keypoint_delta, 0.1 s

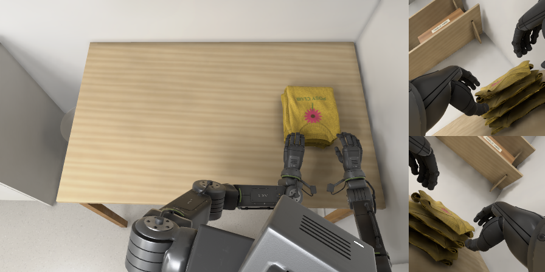R 423 1059 440, -9 56 82, 2 -82 57, 41, tips 13 13 105, 18 66 105, 3 66 105, -10 66 102, -23 68 92. L 287 1060 441, 23 56 80, -5 82 -56, 41, tips 13 -12 104, 17 -66 105, 4 -65 105, -10 -67 102, -23 -68 91. Base. Camera 1952, -3 91 41, 100 4 0

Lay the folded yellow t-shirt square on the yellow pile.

R499499494500496503500504498t500500500i500500499m500501500r500500500l500500500 L500498495501498500501506496t500500500i500499500m500500500r500500500l500500500
